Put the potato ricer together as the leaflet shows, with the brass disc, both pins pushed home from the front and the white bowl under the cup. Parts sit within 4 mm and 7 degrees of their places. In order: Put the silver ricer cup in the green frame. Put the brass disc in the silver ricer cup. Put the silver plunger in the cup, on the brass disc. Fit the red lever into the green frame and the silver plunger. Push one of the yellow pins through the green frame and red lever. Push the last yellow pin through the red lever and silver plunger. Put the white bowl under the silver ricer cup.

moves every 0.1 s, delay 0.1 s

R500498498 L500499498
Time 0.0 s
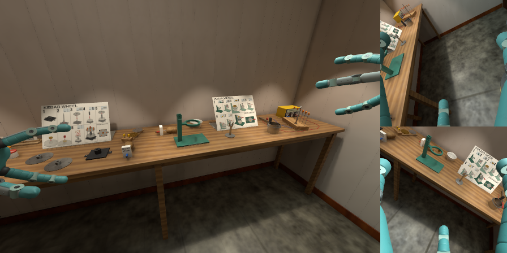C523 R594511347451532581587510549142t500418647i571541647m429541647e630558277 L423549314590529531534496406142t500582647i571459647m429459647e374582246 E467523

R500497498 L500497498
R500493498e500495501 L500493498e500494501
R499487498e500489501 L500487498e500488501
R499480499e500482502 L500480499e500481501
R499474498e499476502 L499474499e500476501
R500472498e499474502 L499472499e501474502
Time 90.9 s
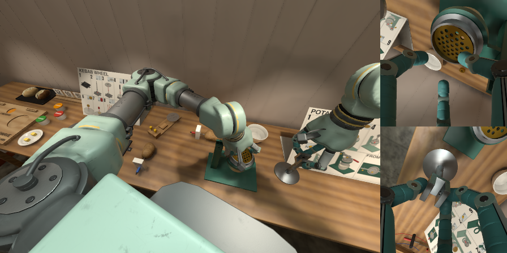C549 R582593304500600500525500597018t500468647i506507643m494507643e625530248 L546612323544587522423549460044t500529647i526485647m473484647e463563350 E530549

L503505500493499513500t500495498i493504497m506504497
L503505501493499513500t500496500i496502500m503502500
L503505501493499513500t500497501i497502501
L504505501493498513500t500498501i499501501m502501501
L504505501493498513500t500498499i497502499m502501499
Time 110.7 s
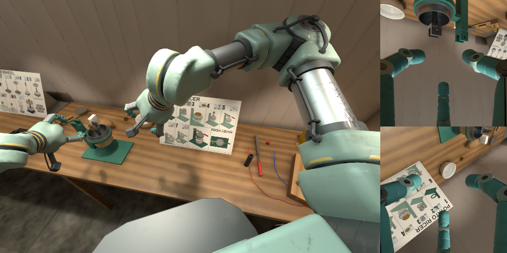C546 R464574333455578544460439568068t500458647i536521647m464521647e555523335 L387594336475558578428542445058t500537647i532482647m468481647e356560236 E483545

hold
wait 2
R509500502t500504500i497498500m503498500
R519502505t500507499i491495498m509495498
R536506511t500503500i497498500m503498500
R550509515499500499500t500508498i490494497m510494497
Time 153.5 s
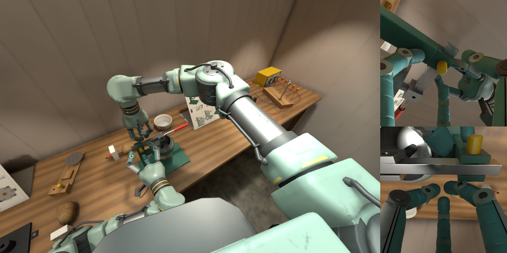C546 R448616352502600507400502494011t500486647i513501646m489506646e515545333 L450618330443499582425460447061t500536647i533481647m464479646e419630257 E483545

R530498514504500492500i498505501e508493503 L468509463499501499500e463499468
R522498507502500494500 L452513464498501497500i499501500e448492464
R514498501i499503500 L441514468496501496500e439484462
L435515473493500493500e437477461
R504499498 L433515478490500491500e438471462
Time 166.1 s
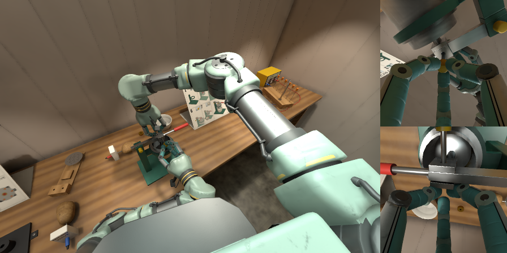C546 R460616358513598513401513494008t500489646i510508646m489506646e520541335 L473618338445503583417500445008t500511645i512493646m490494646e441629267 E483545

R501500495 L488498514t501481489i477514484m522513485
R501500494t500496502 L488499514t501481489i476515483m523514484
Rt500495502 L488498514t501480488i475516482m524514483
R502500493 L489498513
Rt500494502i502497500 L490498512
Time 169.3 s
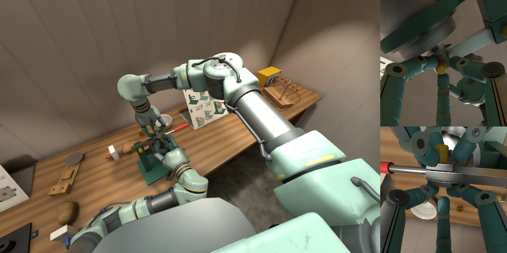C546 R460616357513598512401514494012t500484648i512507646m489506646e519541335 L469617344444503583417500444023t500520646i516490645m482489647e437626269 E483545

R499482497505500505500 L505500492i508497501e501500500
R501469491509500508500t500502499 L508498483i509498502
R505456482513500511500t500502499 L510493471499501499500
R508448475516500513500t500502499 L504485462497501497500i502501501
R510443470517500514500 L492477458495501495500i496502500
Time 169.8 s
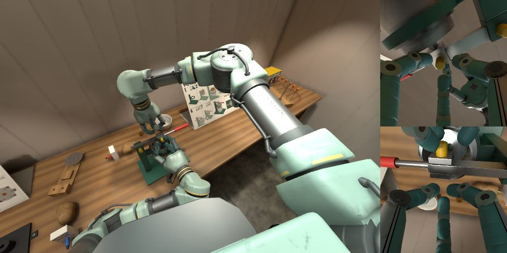C546 R460608355506598520400507495011t500486647i512507646m489506646e524535335 L471617340445504583417500444031t500522646i524487647m481489647e439628267 E483545

R510441468517500514500 L474471464493500493500
R510441469517500514500 L456469475492499492500
R510442470518500514500 L443470488490498491500i498500500
R510443470518500514500 L434473499490498491500
R510443469518500515500 L432475505489497491500
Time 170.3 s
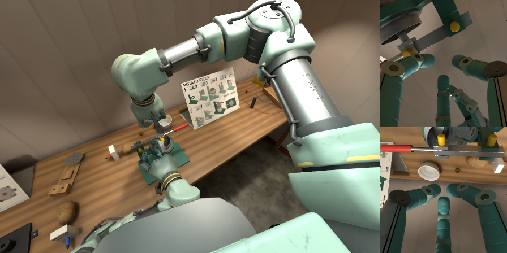C546 R463585345487589544401488494011t500487647i512507646m489506646e537514332 L460607328446517582417503445028t500522646i520489647m481489647e435632260 E483545

R510442469517500515500e519458477 L431477509490497491500
R510443470517500514500e517460475 L431478511490496491500
R510445471517500514500e514462473 L431479513490495492500
R509452475515500512500e511467474 L431480514489494492500
R507463480511500509500e508475479 L430480515489493492500
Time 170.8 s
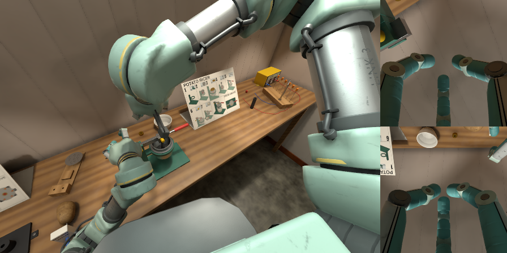C546 R467560333469569565406469488011t500487647i512507646m489506646e546493319 L429598332446538575420504440028t500522646i519489647m481489647e426629262 E483545

R504475487507500506500e505484486 L430481515489492492500
R502486493e503494494 L430483515489491492500
L430484515489490492500
L430484515490490492500e493472533
L431485513491490493500e487469530
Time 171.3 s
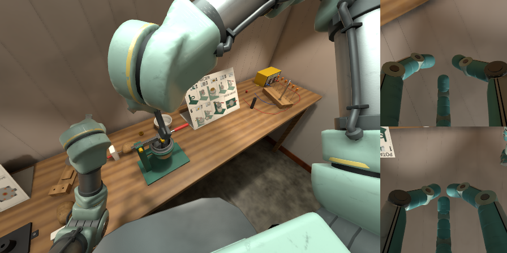C546 R468552329464561571408463486011t500487647i512507646m489506646e547489315 L404593338443554562427503431028t500522646i519489647m481489647e424623271 E483545

R501499498 L434486511492490493500e478468525
L442488508493491495500
L454490505495493496500
L470493502497495498500
L484495500
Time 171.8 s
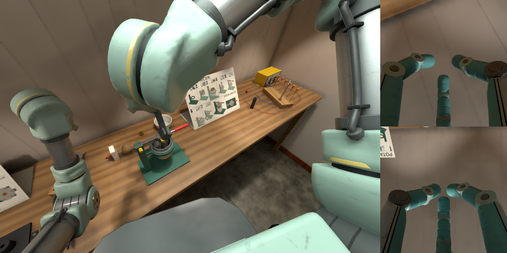C546 R468552329464561571408463486011t500487647i512507646m489506646e547489315 L378589342442566548437500423028t500522646i519489647m481489647e417611281 E483545

hold
L500497499500500500500
hold
hold
B500499501
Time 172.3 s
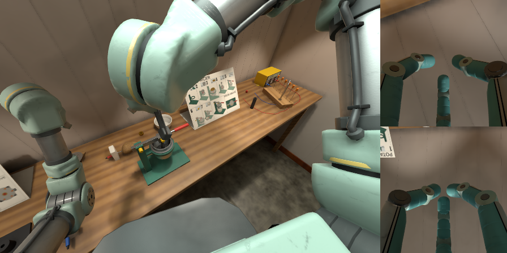C546 R468552329464561571408463486011t500487647i512507646m489506646e547489315 L374588343442567546438500421028t500522646i519489647m481489647e415609282 E483545

B500494507
B501483518
B501470531
B502458543
B503449553
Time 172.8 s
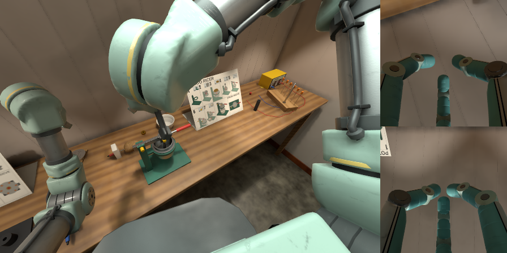C545 R469552329465561571408464486011t500487647i512507646m489506646e551489316 L375588343442567546438501421028t500522646i519489647m481489647e418609283 E483545

B504442560
B504439564
B505438566
B505440564
B504444559
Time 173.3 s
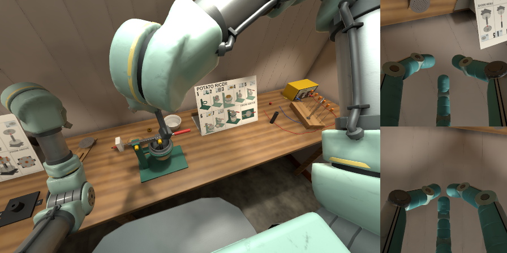C546 R468551329464561571408463486011t500487647i512507646m489506646e547489316 L374587343441567546438500421028t500522646i519489647m481489647e414609282 E483545

B503451552
B502460543
R498498497501500500500 B501471531
B501483517
hold
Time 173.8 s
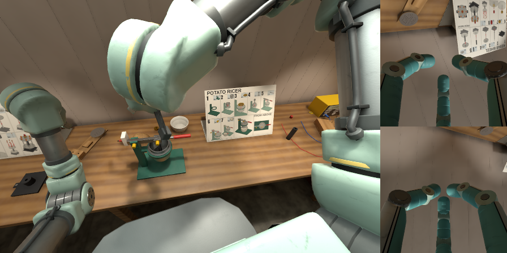C546 R468552329464561571408463486011t500487647i512507646m489506646e545489314 L373587343441567546438500421028t500522646i519489647m481489647e413609281 E483545

hold
hold
hold
hold
hold
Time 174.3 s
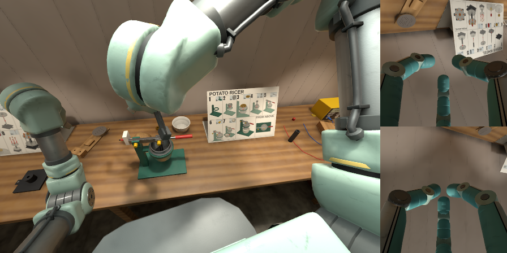C546 R468552329465561571408463485011t500487647i512507646m489506646e548489315 L374588343442567546438500421028t500522646i519489647m481489647e416609282 E483545

hold
hold
hold
hold
hold
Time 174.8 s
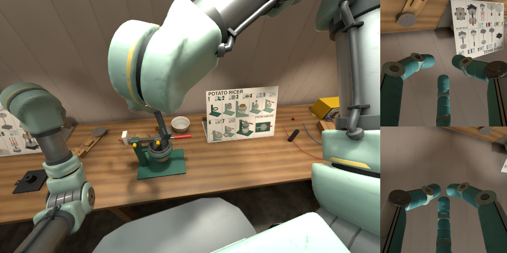C546 R468551329464561571408463485011t500487647i512507646m489506646e547489315 L374588343442567546438500421028t500522646i519489647m481489647e415609282 E483545

hold
hold
R503505504499498500500t500492500i507504500m493504500
R504513510499496499500t500490500i508505500m491505500
R507527520497493498500t500492500
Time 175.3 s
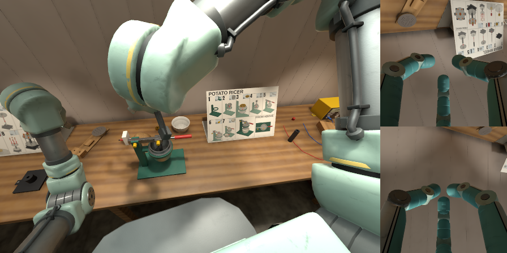C546 R468552329464561571408463485014t500485647i513507646m488507646e547489315 L374588343442567546438500421028t500522646i519489647m481489647e415609282 E483545

R510538529496490496500
R512547536495487495500
R514552540495484494500
R514554541495483492500
R514555541496482491500
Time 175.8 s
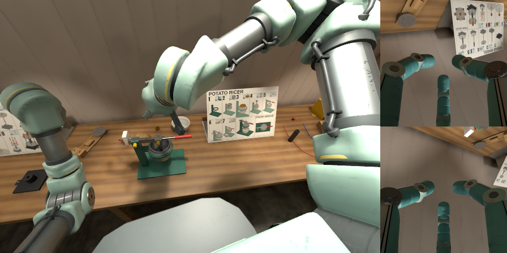C546 R471567340458567562409467474030t500477647i520512646m480511646e559509329 L374588343442567546438500421028t500522646i519489647m481489647e415609281 E483545

R513555541497482489500
R513555541498482488500
R512555541498483486500
R512555541499483485500
R511554541499483484500
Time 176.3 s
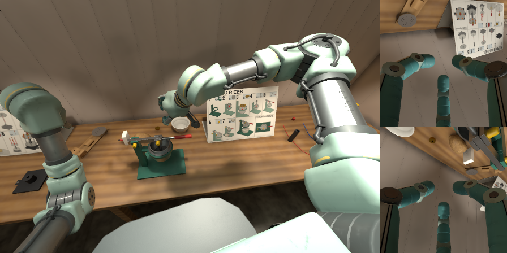C546 R476590357456576547414479454030t500477647i520512646m480511646e571533335 L374588343442567546438500421028t500522646i519489647m481489647e415609281 E483545

R511554540500483483500
R511553539500484482500
R511552538501484482500
R511553538501486482500
R510553538502487483500
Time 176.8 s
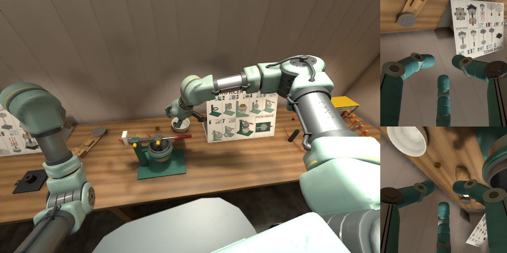C546 R481613374466586537424497435030t500477647i520512646m480511646e568544337 L374588343442567546438500421028t500522646i519489647m481489647e415609281 E483545

R511554539501490485500
R511554539501492488500
R512553538501494491500
R511550535
R510540529
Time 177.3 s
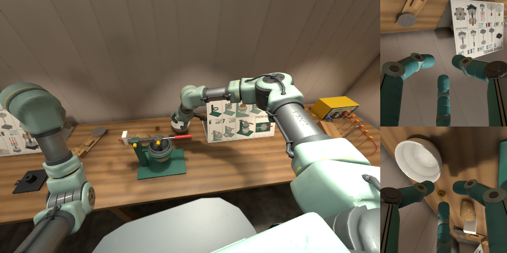C546 R485635390478592533435512425030t500477647i520512646m480511646e558557339 L374588342442567546438500421028t500522646i519489647m481489647e415609281 E483545

R507529521
R505516511
R502507504
hold
hold
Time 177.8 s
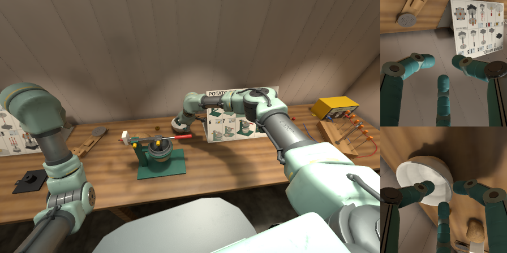C546 R488648398480592534436514424030t500477647i520512646m480511646e553567338 L374588342442567546438500421028t500522646i519489647m481489647e415609281 E483545

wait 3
R500498498
hold
hold
R500501499
R499505500
R499512500
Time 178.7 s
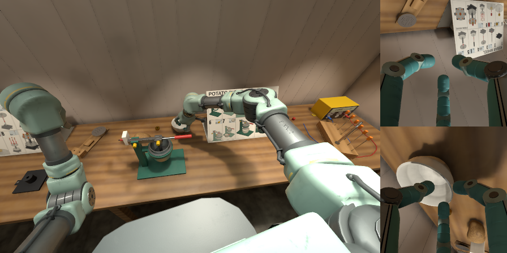C546 R488648399480592534436514424030t500477647i520512646m480511646e553567339 L374588342442567546438500421028t500522646i519489647m481489647e415609281 E483545

R498516501500500499500
R498518501
R498517501
R500513500
R500508500
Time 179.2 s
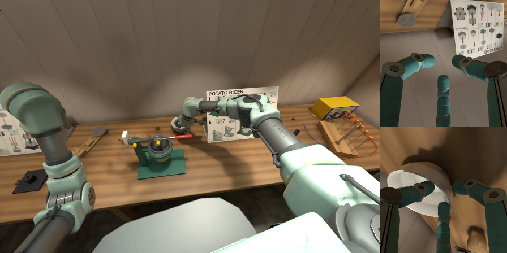C546 R487655400481592534436514424030t500477647i520512646m480511646e549572338 L374588342442567546438500421028t500522646i519489647m481489647e415609281 E483545

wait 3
Rm500501500
hold
Rm500502500
Rt500505500i496497500m504499500
hold
Rt500505500m504498500
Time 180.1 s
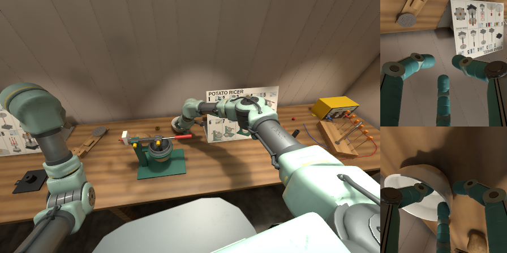C546 R487657400480592534436514424029t500478647i519511646m480511646e548573337 L374588342442567546438500421028t500522646i519489647m481489647e415609281 E483545

Rt500505500i496498500m504498500
Rt500505500i496498500m504498500
Rt500505500i496498500m504498500
Rt500505500i496497500m505498500
Rt500505500i496497500m505498500
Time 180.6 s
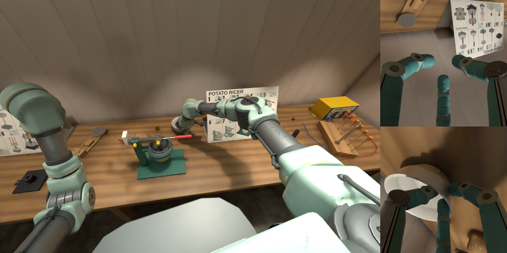C546 R487657400481592534436514424014t500486647i513508647m486508647e548574337 L374588342442567546438500421028t500522646i519489647m481489647e415609281 E483545

Rt500506500i500500499m505498500
Rt500506499i500500499m505497499
Rt500506499m506497499
Rm505497500
Rm505498500
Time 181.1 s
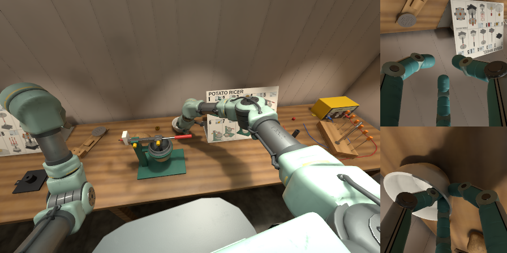C546 R487657400481592534436514424005t500493647i513508647m492504647e548573337 L374588342442567546438500421028t500522646i519489647m481489647e415609281 E483545

Rt500511494i487492493m513493492
Rt500520487i475485483m524486480
Rt500527480i468481473m531482469
R500496498t500521486i475485481m525485478
R501491497t500518488i478487484m522487481
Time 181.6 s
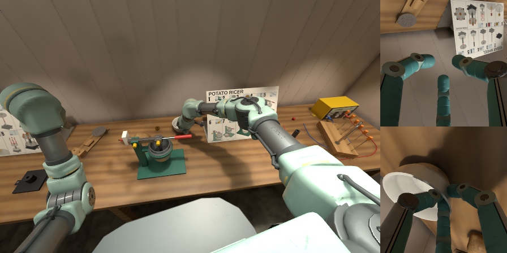C546 R487657400481592534436514424000t500496646i510507646m494503647e548574337 L374588342442567546438500421028t500522646i519489647m481489647e415609281 E483545

R506485491e509488503
R514477484m523487482
R524472473
R534468462t500520486i476484481m526485478
R540468453t500522484i473483478m528484475
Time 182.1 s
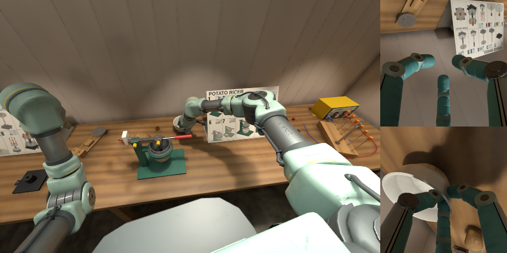C546 R491652396481592534436514424000t500496646i510507646m494504646e555568338 L374588342442567546438500421028t500522646i519489647m481489647e415609281 E483545

R543469447t500524482i471481475m531482472
R541473442
R538478439
R533483435
R527489432
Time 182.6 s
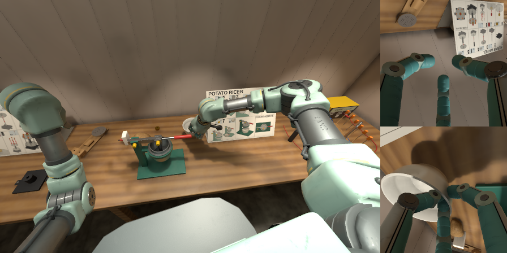C546 R506641376480592534436514424000t500497645i510507645m494504646e579558334 L374588342442567546438500421028t500522646i519489647m481489647e415609281 E483545

R519494429500499500500
R511500427e515504492
R500506428500498500500
R489510429500497500500
R478513432500497500500
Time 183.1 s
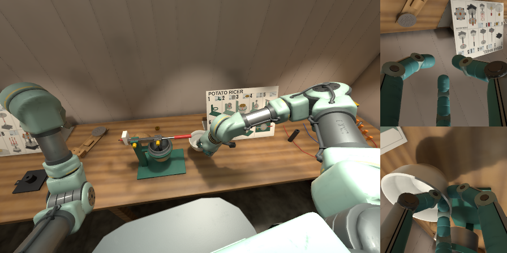C546 R514639346480592534437514424000t500497645i510507645m494504646e589559330 L374587343441567546438500421028t500522646i519489647m481489647e414609282 E483545

R469514436
R460515441500501500500
R453515445500503501500
R446513450500506501500
R441511454500509501500
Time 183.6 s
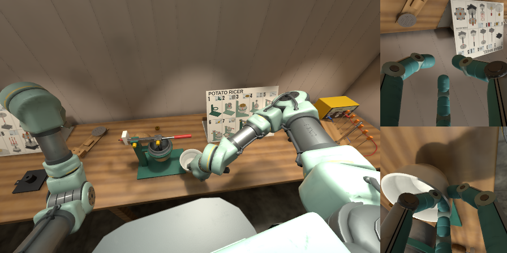C546 R500646322480592534437514423000t500497645i510507645m494504646e565571336 L374587343441567546438500421028t500522646i519489647m481489647e415609282 E483545

R438507460500512500500
R438505464500513500500
R445502470501512500500
R456501477501510501500
R472500484500507501500
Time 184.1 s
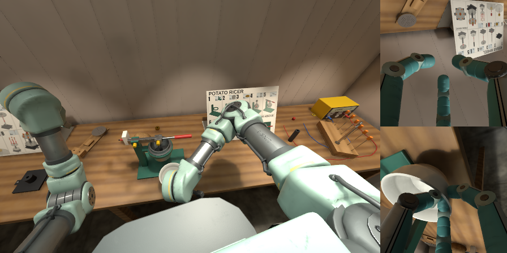C546 R477649307485592536426514434000t500497645i510507645m494504646e529577334 L374587343442567546438500421028t500522646i519489647m481489647e415609282 E483545

R486499491500504501500
hold
hold
hold
hold
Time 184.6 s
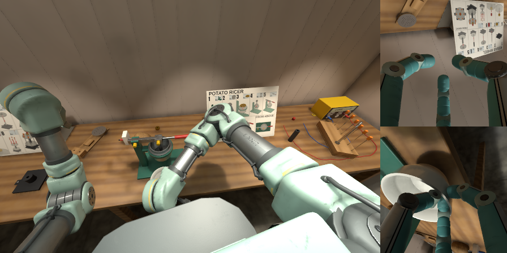C546 R471650304487592537423514438000t500497645i510507645m494504646e524577333 L374587343442567546438500421028t500522646i519489647m481489647e415609282 E483545

hold
hold
hold
R502499500
hold
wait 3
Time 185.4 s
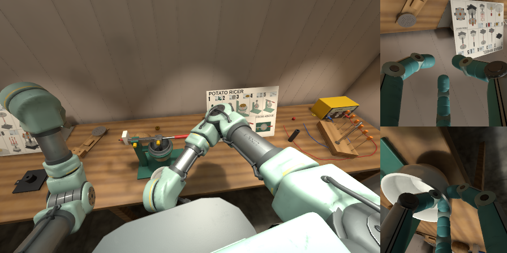C546 R471650305486592537423514438000t500497645i510507645m494504646e524578333 L374587343442567546438500421028t500522646i519489647m481489647e415609282 E483545

R499499504500500499500
R497499510499500499500
R495500520497500499500
R493501529497500499500
R492501537497500499500
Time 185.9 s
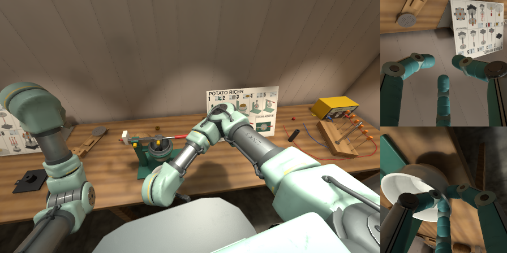C546 R470651310488593534423513437000t500497645i510507645m494504646e528577334 L374587343442567546438500421028t500522646i519489647m481489647e415609282 E483545

R492501540
R494501541
R494501538
R496502531
R497502523
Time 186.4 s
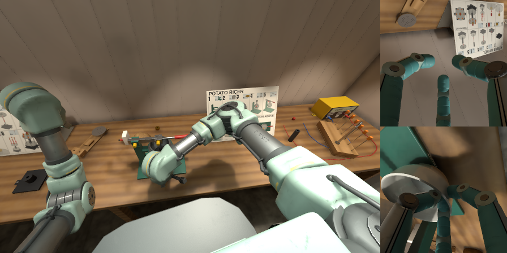C546 R467652324489594533423513437000t500497645i510507645m494504646e533576335 L374587343442567546438500421028t500522646i519489647m481489647e415609282 E483545

R498503515
R499502508
hold
hold
R501498500
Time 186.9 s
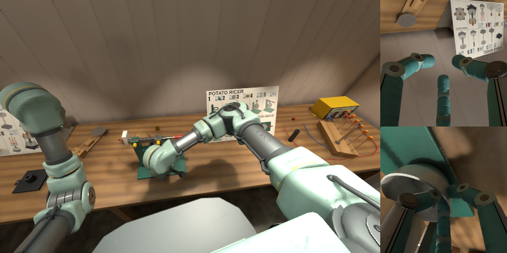C546 R466653330488594533423513437000t500497645i510507645m494504646e535577335 L374587343442567546438500421028t500522646i519489647m481489647e415609282 E483545

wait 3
R500499500t500513492i484490489m517490488
R500498500t500500499i499500500m501500500
R500496499501500500500t500499500i501501500m499501500
R501492497503500501500t500498500i502501500m498502500
R502488495506500501500t500497499i502501499m498502499
R502485492510500501500t500490500i506503500m494504500
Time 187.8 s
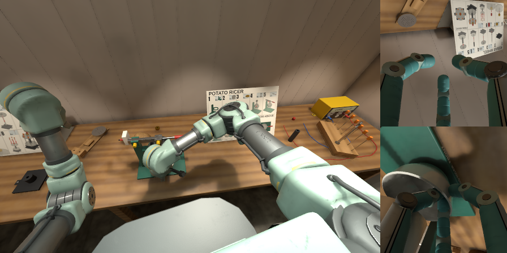C546 R466653330488593534423513437006t500494646i513509646m491505647e535577335 L374587343442567546438500421028t500522646i519489647m481489647e415609282 E483545

R503487488514501501500t500487501i511505500m490506500e486500497
R504492483518501501500i508503500m492504500
R506501480521502502500t500494500i502500500
R506509479523502502500t500498500i497498500
R504517482523502502500t500499500
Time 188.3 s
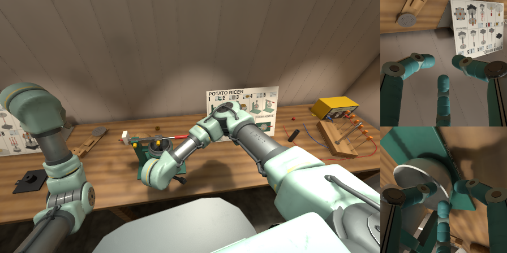C546 R467649326487585551423524441028t500480646i522513646m482510646e529577334 L374588343442567546438500421028t500522646i519489647m481489647e415609281 E483545

R502520487522502502500
R501519493519502502500
R501515497514501502500
R501509499
R501504500504500500500
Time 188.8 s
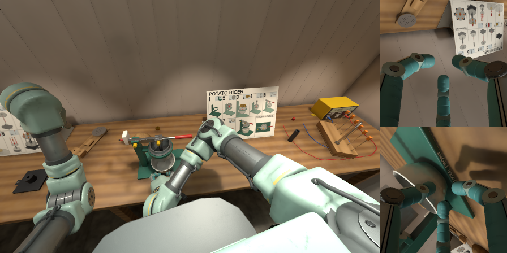C546 R468656322487567573420537452026t500479646i518511646m481510646e519589327 L374588343442567546438500421028t500522646i519489647m481489647e415609282 E483545

R501500499
hold
hold
hold
R501498500
R502498501500499500500
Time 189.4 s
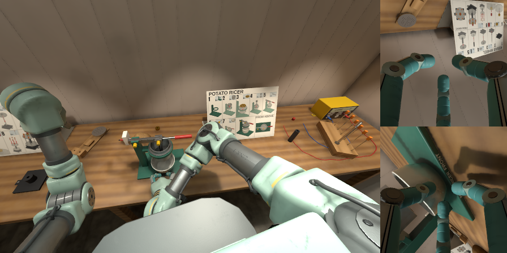C546 R468657323487564576420539453026t500479646i518511646m481510646e518591326 L374588343442567546438500421028t500522646i519489647m481489647e415609282 E483545

R502498503500498500500
R503499504500497500500
R502499506
R501499508
R500499510
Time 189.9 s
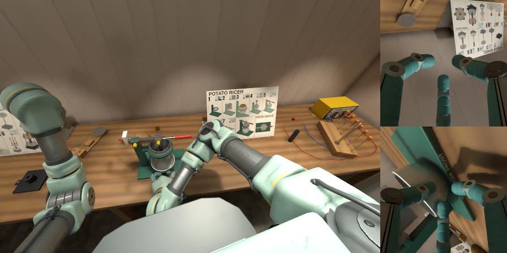C546 R468657324485564575422538451026t500479646i518511646m481510646e519590327 L374588343442567546438500421028t500522646i519489647m481489647e415609282 E483545

R500499511
R499498511
R499498510
R499498508
R500498506
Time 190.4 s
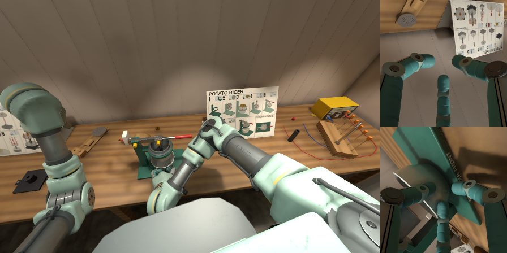C546 R467657329485564575422539451026t500479646i518511646m482510646e520587328 L374588343442567546438500421028t500522646i519489647m481489647e415609282 E483545

hold
hold
R502497495
R503495489
R506487480e497499500
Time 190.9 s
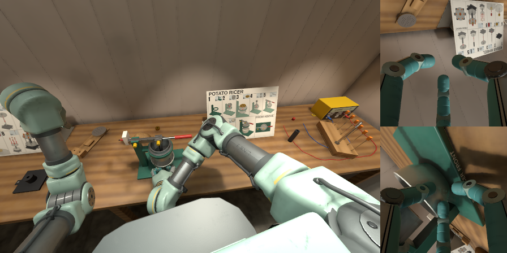C546 R467657330485564575422539451026t500479646i518511646m482510646e521587329 L374588343442567546438500421028t500522646i519489647m481489647e415609281 E483545

R510478474
R514462476
R518450482
R521440494499500500500
R524435505
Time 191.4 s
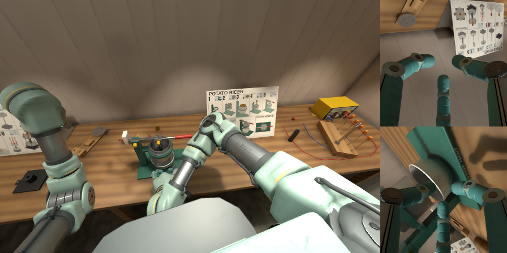C546 R472645322485565575422538451026t500479646i518511646m482510646e520584329 L374588343442567546438500421028t500522646i519489647m481489647e415609282 E483545

R526434516497502498500e517426522
R528436524495503497500e533427521
R528439531493505496500e549437518
R529442536492506495500e564452514 Le496499499
R530445541492506494500
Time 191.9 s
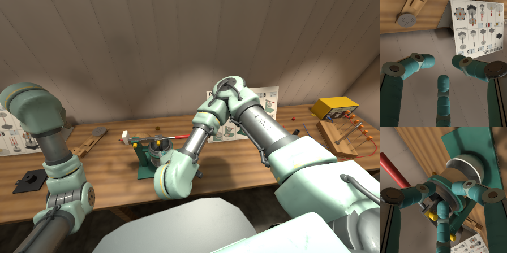C546 R482620330489570571421538451026t500479646i518511646m482510646e528557338 L374588343442567546438500421028t500522646i519489647m481489647e415609282 E483545

R531447544493506494500
R532451547494507494500
R533453549495507495500
R534457550497507496500e555488494
R536460550499506497500e551494492
